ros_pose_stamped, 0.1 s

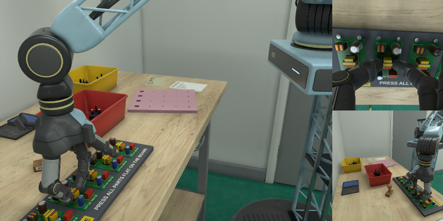R 713 451 43, -2 -3 -100, -31 -95 3, 15, tips 0 -20 175, 30 108 170, 0 18 178, -30 126 155. Camera 508 962 431, 2 -92 -39, -100 -2 0
pose: {position: {x: 0.7126, y: 0.4512, z: 0.0429}, orientation: {x: 0.987, y: -0.158, z: -0.007, w: 0.015}}
gripper: {position: 0.0151}
thumb: {thumb_x: 0.0000, thumb_y: -0.0205, thumb_z: 0.1749}
index: {index_x: 0.0303, index_y: 0.1075, index_z: 0.1705}
middle: {middle_x: 0.0000, middle_y: 0.0179, middle_z: 0.1777}
ring: {ring_x: -0.0303, ring_y: 0.1265, ring_z: 0.1553}

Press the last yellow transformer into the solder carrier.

pose: {position: {x: 0.7126, y: 0.4505, z: 0.0380}, orientation: {x: 0.987, y: -0.158, z: -0.007, w: 0.015}}
gripper: {position: 0.0006}
thumb: {thumb_x: 0.0000, thumb_y: 0.0009, thumb_z: 0.1657}
index: {index_x: 0.0303, index_y: 0.1133, index_z: 0.1660}
middle: {middle_x: 0.0000, middle_y: -0.0151, middle_z: 0.1611}
ring: {ring_x: -0.0303, ring_y: 0.1284, ring_z: 0.1542}
